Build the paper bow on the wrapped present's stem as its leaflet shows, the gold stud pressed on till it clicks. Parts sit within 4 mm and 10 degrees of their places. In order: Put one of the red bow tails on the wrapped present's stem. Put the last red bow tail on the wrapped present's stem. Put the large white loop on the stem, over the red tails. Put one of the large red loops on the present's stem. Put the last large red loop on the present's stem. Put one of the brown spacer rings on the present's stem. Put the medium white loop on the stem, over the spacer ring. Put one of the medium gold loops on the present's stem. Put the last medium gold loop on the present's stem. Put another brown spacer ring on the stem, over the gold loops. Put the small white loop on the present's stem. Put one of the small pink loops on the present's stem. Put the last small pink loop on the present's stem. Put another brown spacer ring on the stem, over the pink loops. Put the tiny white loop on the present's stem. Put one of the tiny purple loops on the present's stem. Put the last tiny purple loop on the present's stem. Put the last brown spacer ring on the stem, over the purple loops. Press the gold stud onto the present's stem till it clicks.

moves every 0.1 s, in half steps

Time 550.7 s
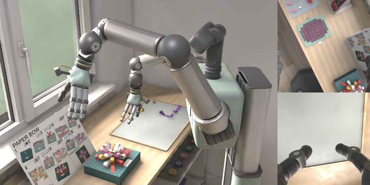C527 R494769708497600494450494414036t500472645i523600632m500526647r477603629e565676727 L438657531464591477447501585126t500576645i523426647m500426647r477426647e528596507

R592502589e598506495
R598500584502504500500e592482492
R603502575502506500500e585470489
R604504567502504500500e580468481
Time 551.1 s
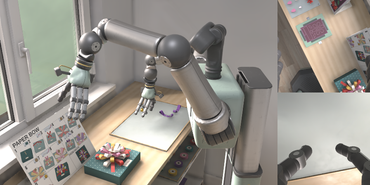C527 R515770726497600494447493416036t500472645i523600632m500526647r477603629e587674725 L438657531464591477447501585126t500576645i523426647m500426647r477426647e527597507

R609510561502504502500e584478475
R610516552
R605522543502502500500
R590524532
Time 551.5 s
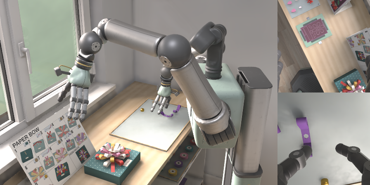C527 R535774738496600494445493417036t500472645i523600632m500526647r477603629e604670719 L439657531464591477447501585126t500576645i523426647m500426647r477426647e527597507

R560522520500502500500
R535518510e517508492
R514508502e506508497
R506502499
